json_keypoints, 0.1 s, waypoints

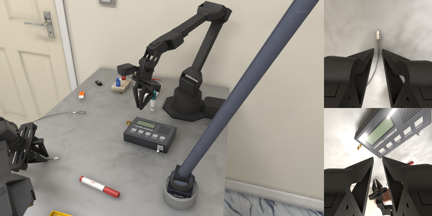R 206 -240 124, 14 37 -92, -72 67 16, 16. L 456 -4 15, -20 -40 -89, -35 88 -32, 15. Camera -32 449 608, 18 -81 -56, -97 -25 5
{"right": {"points": [189.1, -283.8, 234.8, 219.3, -252.2, 121.6, 193.0, -227.8, 127.2]}, "left": {"points": [480.0, 44.0, 122.2, 449.8, 11.5, 9.3, 462.2, -19.6, 20.4]}}

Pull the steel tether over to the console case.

{"right": {"points": [189.2, -284.3, 235.7, 219.5, -253.1, 122.3, 193.2, -228.6, 127.9]}, "left": {"points": [480.7, 43.9, 120.2, 453.0, 4.9, 9.7, 460.0, -12.8, 16.0]}}
